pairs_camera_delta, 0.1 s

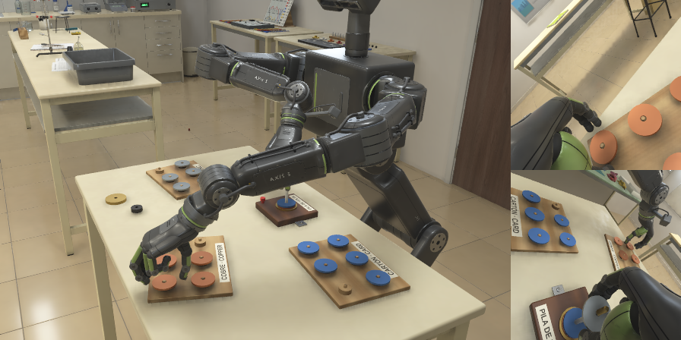R 83 28 1253, -2 93 36, -39 33 -86, 40, tips 15 19 125, 24 73 126, 7 73 125, -10 40 65, -21 39 59. L -177 205 964, -3 91 40, 99 -2 13, 55, tips 15 -11 124, 24 -81 126, 6 -82 125, -9 -40 66, -21 -39 59. Base. Camera 605, 0 -92 -39

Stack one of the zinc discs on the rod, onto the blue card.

R: position x=-1 y=+29 z=+13 rotation rx=-0.1 ry=+0.0 rz=+0.0 grip=-1 thumb thumb_x=+0 thumb_y=+2 thumb_z=+0 index index_x=+0 index_y=+0 index_z=-1 middle middle_x=+0 middle_y=+0 middle_z=+0 ring ring_x=+0 ring_y=+0 ring_z=+1 little little_x=+0 little_y=+0 little_z=+1 | L: position x=+0 y=+10 z=+3 grip=-9 thumb thumb_x=+0 thumb_y=-5 thumb_z=+0 index index_x=+0 index_y=+5 index_z=+0 middle middle_x=+0 middle_y=+5 middle_z=+0 ring ring_x=+0 ring_y=+0 ring_z=+0 little little_x=+0 little_y=+0 little_z=+0 | base forward=+0 left=+0 turn_left=+0.0
